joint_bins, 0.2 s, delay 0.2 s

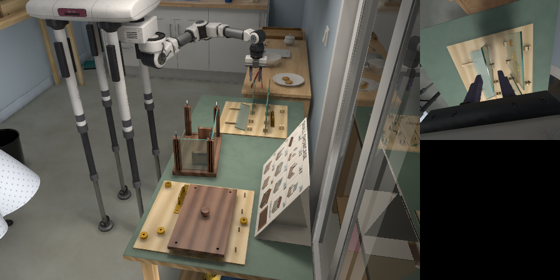R joints -67 98 86 97 82 93 58, 739 157 201, 0 0 -100, 100 1 0, 34. Torso joints 648. Base. Camera 873 -1618 965, -18 82 -55, 98 20 -1

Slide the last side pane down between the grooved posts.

126 123 133 132 134 121 127 80 128 128 128 128
